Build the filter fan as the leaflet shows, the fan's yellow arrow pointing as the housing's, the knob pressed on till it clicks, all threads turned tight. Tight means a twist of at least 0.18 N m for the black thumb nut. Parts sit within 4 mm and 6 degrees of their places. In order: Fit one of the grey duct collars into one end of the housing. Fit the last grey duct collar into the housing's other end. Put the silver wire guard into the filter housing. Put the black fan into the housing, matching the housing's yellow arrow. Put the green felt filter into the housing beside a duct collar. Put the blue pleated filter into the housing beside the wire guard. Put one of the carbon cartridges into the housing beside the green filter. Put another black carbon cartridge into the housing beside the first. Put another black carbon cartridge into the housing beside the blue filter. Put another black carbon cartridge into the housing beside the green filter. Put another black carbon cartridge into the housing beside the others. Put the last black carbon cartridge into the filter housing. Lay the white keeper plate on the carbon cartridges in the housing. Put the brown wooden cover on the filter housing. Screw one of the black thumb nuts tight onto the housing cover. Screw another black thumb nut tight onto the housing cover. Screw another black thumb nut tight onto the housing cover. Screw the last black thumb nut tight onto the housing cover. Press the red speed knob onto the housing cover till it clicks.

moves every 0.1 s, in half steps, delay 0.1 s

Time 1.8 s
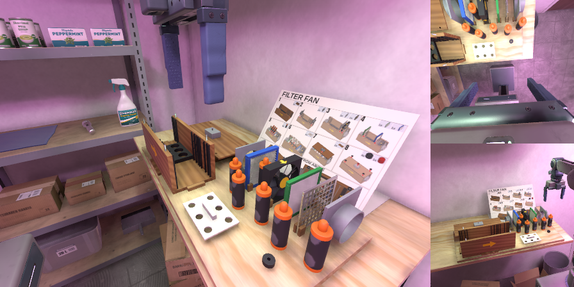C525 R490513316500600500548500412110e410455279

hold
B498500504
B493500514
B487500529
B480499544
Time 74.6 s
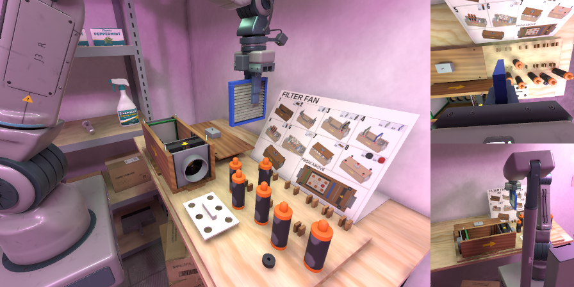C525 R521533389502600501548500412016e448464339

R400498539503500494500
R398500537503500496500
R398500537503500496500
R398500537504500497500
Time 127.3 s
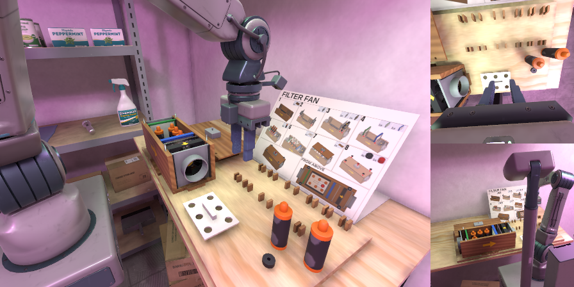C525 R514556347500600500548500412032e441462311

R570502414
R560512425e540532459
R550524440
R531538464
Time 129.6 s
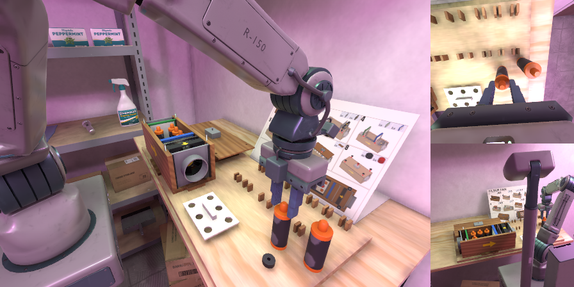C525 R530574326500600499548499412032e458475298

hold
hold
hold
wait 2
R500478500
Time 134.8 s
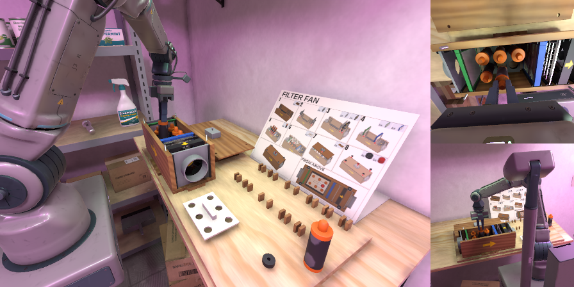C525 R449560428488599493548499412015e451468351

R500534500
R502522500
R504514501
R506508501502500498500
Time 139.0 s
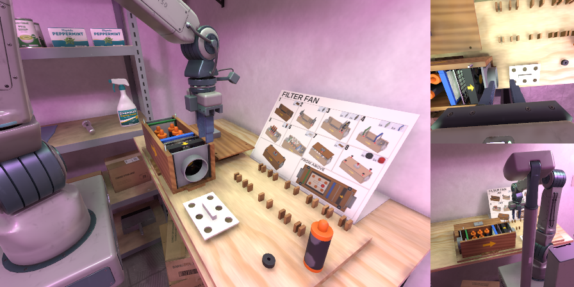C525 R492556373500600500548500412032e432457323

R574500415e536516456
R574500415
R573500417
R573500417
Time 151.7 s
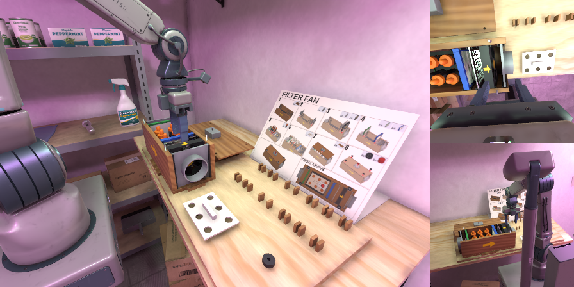C525 R473556379500600500548500412056e409454337

R555518406
R552534412
R547556421
R539574434
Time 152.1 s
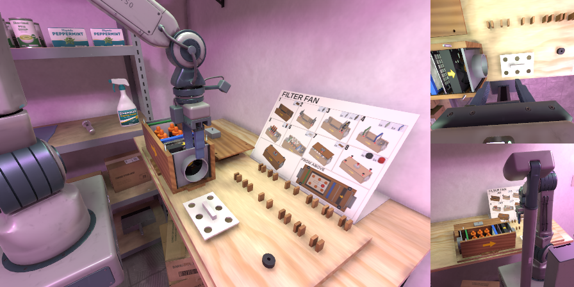C525 R485560359500600500548500412056e416454331

R526588455e594524430
R518594472
R508580487
R503558496
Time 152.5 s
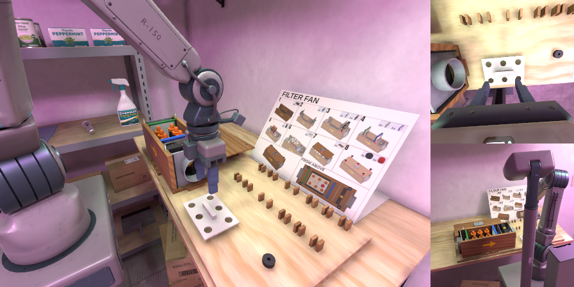C525 R491577348499600500548500412056e435459317

R498530500
hold
hold
R500498502
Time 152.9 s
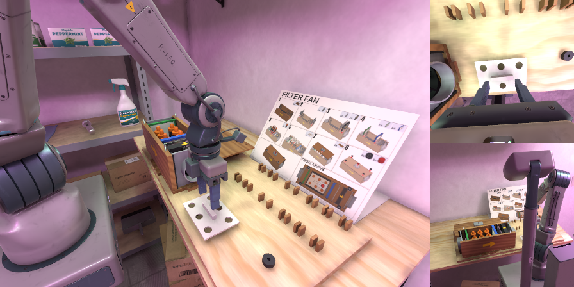C525 R491585348500600500548500412056e442461316

hold
hold
R500500500500500500528
hold
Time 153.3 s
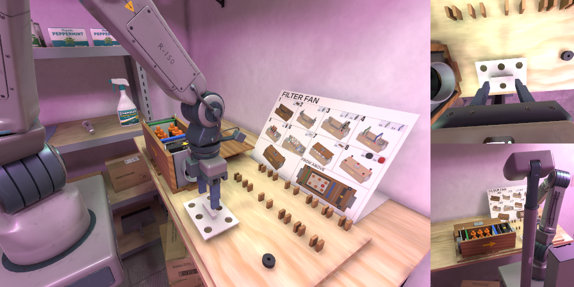C525 R491585348500600500548500412056e442461316

hold
hold
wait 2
R500512500
R500524500
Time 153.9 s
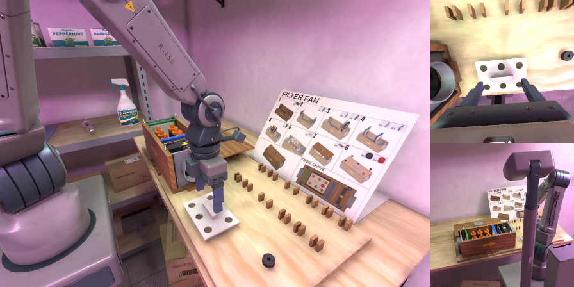C525 R491585348500600500548500412084e442461316

R500532500
R498534500
R498532500
R500528500
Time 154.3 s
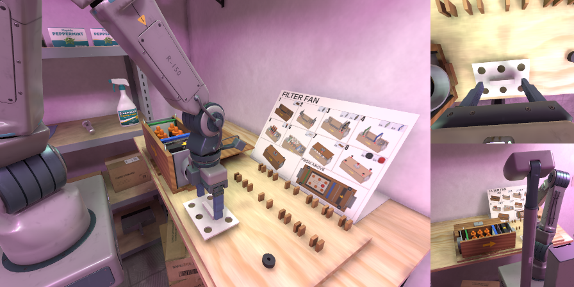C525 R491591348500600500548500412084e447464316

R500516500
R500506500
hold
hold
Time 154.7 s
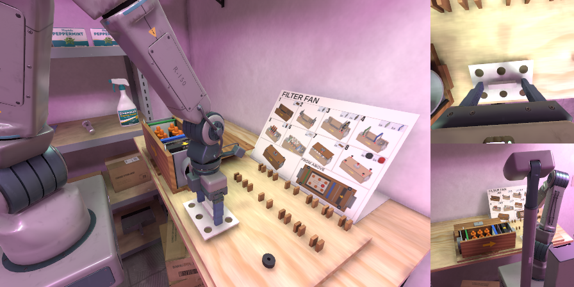C525 R491595348500600500548500412084e450465316

R500500500500500500460
R500498500500500500460
R500498500500500500460
R500500500500500500490
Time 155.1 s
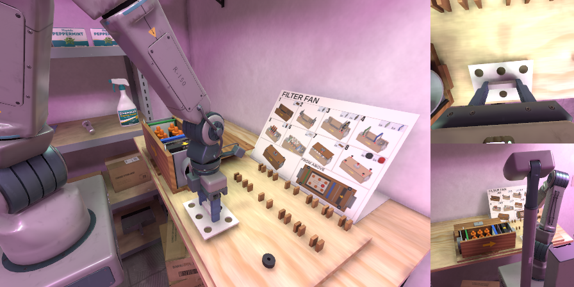C525 R491595348500600500548500412059e450465316

R500500500500500500490
R500500500500500500490
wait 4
R500478500
R500454500
R500424500
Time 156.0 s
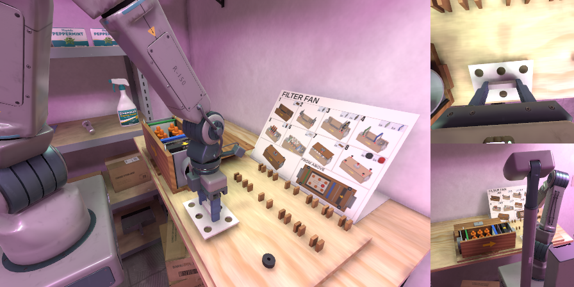C525 R491594348500600500548500412059e449465316

R498404502e416466507
R494396511
R489396525
R478406546
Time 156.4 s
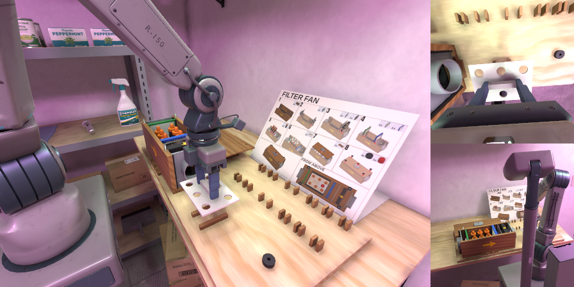C525 R491575349500600500548500412059e432458318

R469422565
R461444582
R458466591
R455484597
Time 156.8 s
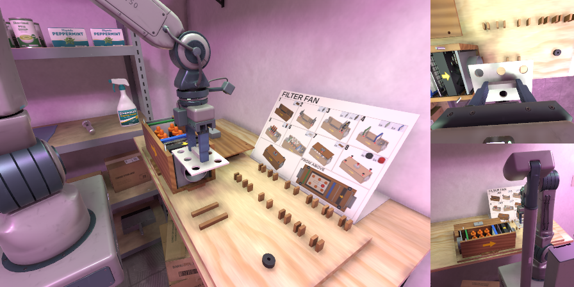C525 R485558362500600500548500412059e416454332

R453494599
R453498599
R454500601
R454500601e575512484
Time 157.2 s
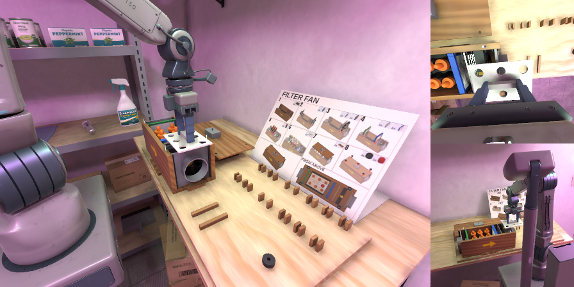C525 R475556382500600499548499412059e416454333

R452500601e581518499
R452500601
R452500601
R452500601
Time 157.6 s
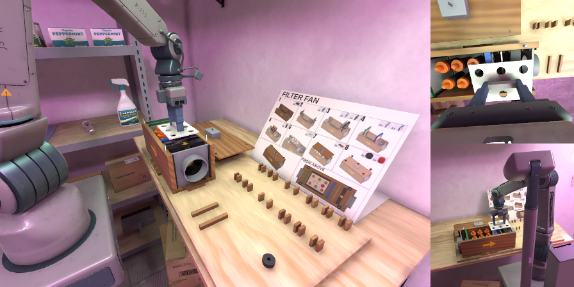C525 R465556404500600499548499412059e432457333

R453502599
R458506587e549528559
R466512572
R478522546
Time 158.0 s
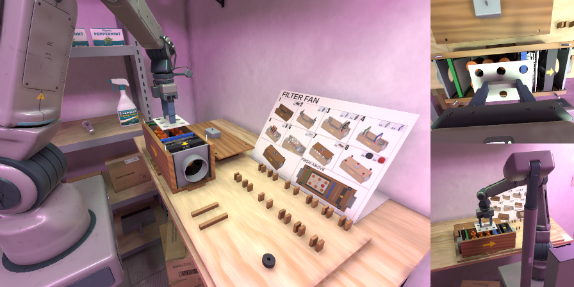C525 R456557424500600499548499412059e444463345

R487530522
R495520507
hold
hold
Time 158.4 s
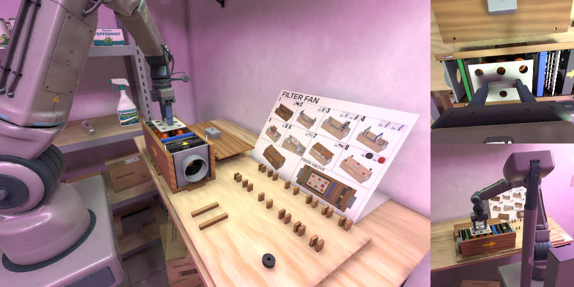C525 R452562431500600499548499412059e448466351

hold
R500500500
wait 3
R500510498500500502500
R500520498
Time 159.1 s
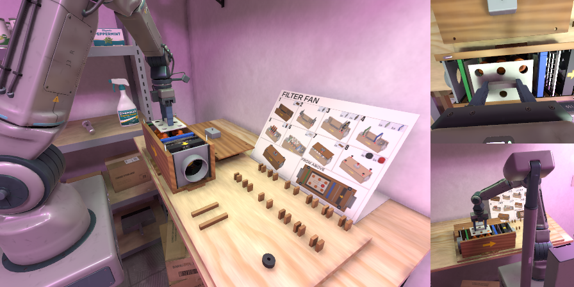C525 R452562431500600500548500412059e448466351

R500524498
R500522500
R500522500
R500522498
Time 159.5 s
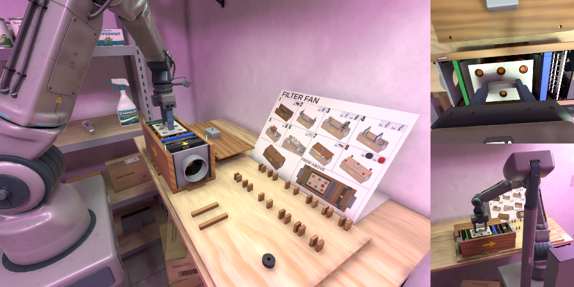C525 R452566431499600499548500412059e450467353

R500518498
R500512500
R500508500
hold
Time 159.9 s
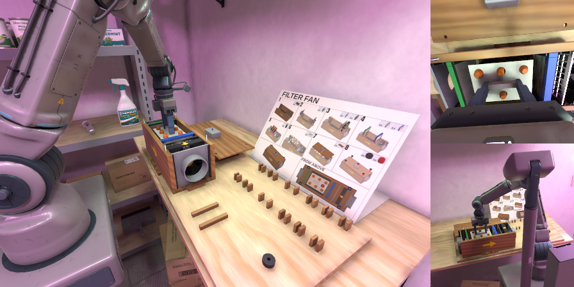C525 R452570431499600500548500412059e451468354

hold
R500502498498500502513
hold
hold
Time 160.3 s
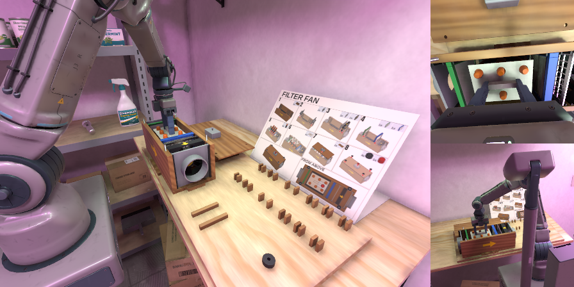C525 R452570431500600500548500412061e451468354

R500500500500500500500
R500500500
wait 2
R500482500500500500522
R502462500e492492485
